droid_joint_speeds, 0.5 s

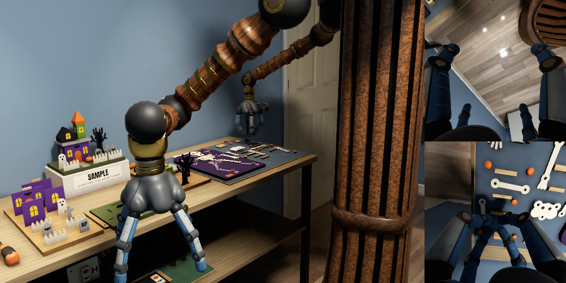R joints 71 83 -119 82 86 -60 -24, 616 -606 69, 0 0 -100, 80 60 0, 25, tips 0 -23 178, 21 0 177, 0 22 178, -22 0 178. L joints -2 51 105 127 -50 -102 -35, 217 617 127, 0 0 -100, 0 -100 0, 195, tips 0 110 179, 110 0 179, 0 -110 179, -110 0 179. Torso joints 481. Base. Camera -286 1164 559, 52 -81 -26, -85 -53 -4

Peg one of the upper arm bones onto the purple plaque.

[0.06, -0.02, -0.01, -0.08, 0.01, 0.02, -0.17, 0.85, 0.000, 0.000, 0.000, 0.000, 0.000, 0.000, 0.000, 0.000, 0.000, 0.000, 0.000, 0.000, 0.00, 0.00, 0.00, 0.00, 0.00, 0.00, 0.00, 0.00, 0.000, 0.000, 0.000, 0.000, 0.000, 0.000, 0.000, 0.000, 0.000, 0.000, 0.000, 0.000, -0.001, 0.000, 0.000, 0.000]
